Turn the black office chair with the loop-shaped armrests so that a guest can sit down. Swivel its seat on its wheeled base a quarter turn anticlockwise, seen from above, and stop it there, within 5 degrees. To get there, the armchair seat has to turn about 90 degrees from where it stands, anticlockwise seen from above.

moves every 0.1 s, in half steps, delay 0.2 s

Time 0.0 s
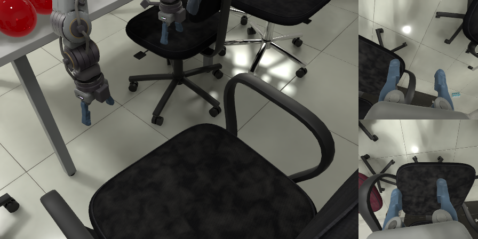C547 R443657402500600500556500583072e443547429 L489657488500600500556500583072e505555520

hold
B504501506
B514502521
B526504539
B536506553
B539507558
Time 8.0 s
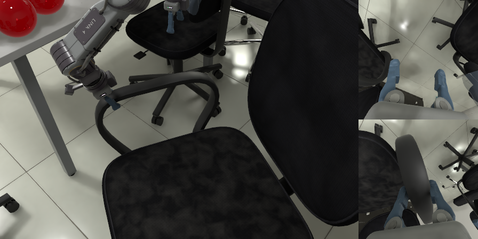C547 R442675428527593526457487590038e463583418 L492657504500600500538500593072e523559529

R445504411494470499500
R458504424494476499500
R470504440496482498500
R479504456496488498500
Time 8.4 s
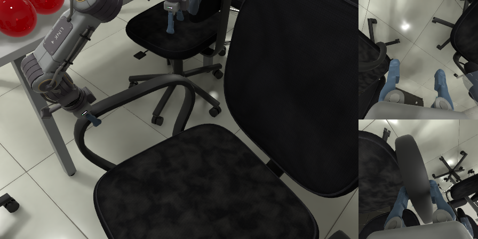C547 R431675413520593532440486579038e452582412 L492657504500600500538500593072e523559529

R487504472496494498500
R495504486
hold
hold
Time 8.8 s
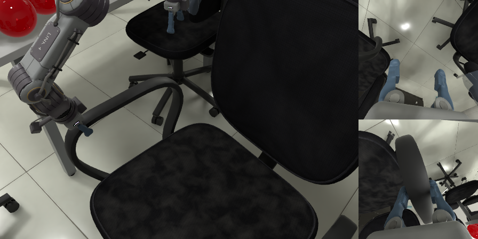C547 R428675406517593533433486573038e447583410 L492657504500600500537500593072e523559529

hold
R500504497496502498523
hold
hold
hold
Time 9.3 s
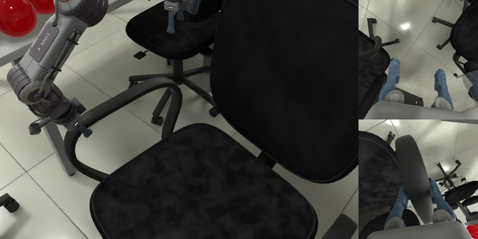C547 R428675406517593532433487573041e447583410 L492657504500600500538500593072e523559529

R500500500
hold
hold
hold
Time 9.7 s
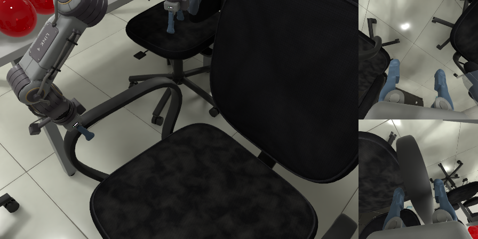C547 R428675406518593531434488574061e447583410 L492657504500600500538500593072e523559529

R499492498500500500511
R497476492
R492452486e502458483
R490428480e503432475
R489410478e500412470
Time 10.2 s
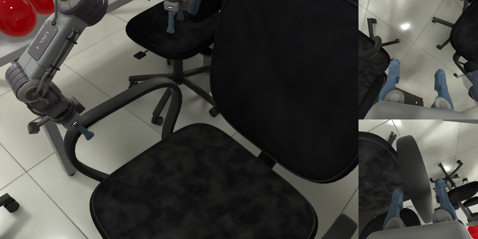C547 R427672405518593531434488574072e448580409 L492657505500600500538500593072e523559529

R488400481e503406475
R492406486e499408478
R494420492e499422486
R498444497e498442491
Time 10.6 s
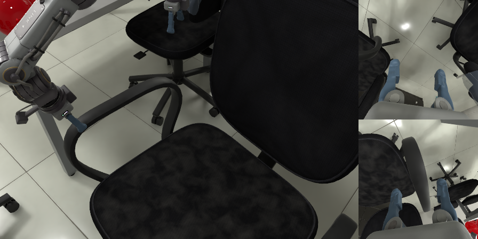C547 R425657401518594531434489574072e448566405 L492657504500600500538500593072e523559529

R499468498e496464495
R500486500e498486497
Re496492498
hold
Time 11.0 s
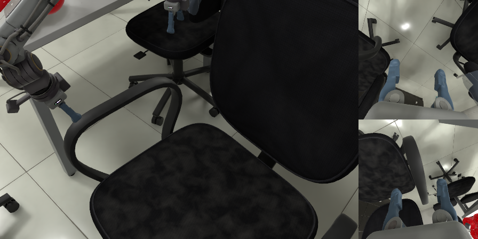C547 R425650401518593531434488574072e448559404 L492657504500600500538500593072e523559529

hold
hold
hold
hold
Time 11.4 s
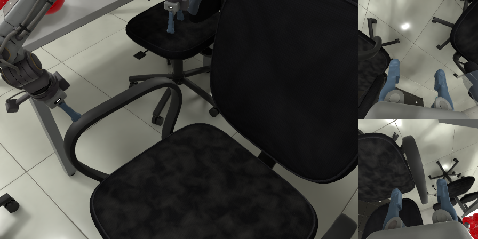C547 R425650401518593531434488574072e448558404 L492657504500600500538500593072e523559529

hold
hold
hold
hold
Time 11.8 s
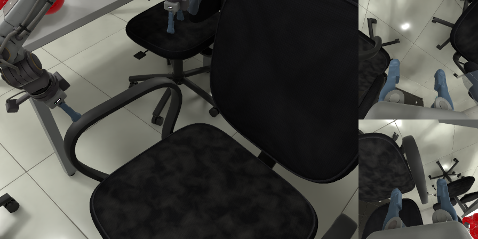C547 R425650401518593531434488574072e448558404 L492657504500600500538500593072e523559529

hold
hold
hold
hold
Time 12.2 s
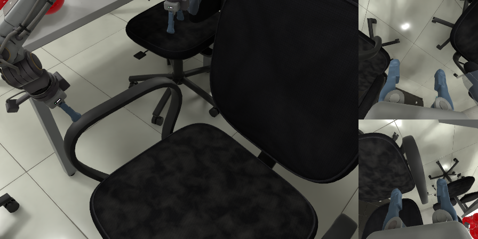C547 R425650401518593531434488574072e448558404 L492657504500600500538500593072e523559529

done
